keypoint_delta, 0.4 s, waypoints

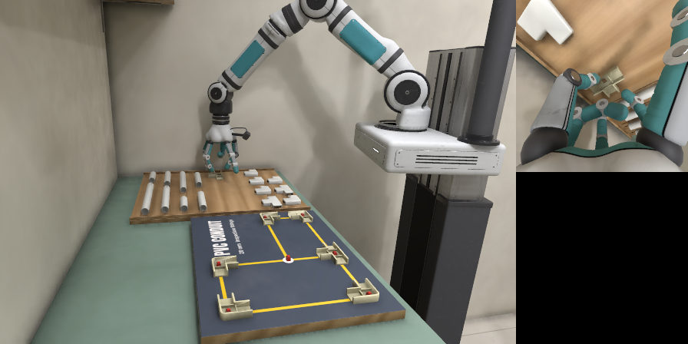R -121 334 1193, 0 100 0, -98 0 -21, 54, tips 0 -20 147, 111 -36 130, 25 34 146, -25 34 146, 20 6 93. Base. Camera 387, 1 28 96, 100 -3 0

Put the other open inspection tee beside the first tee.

R500509500500499499500500500t500501500i501500499m500500500r500500500l500500500 B499500500
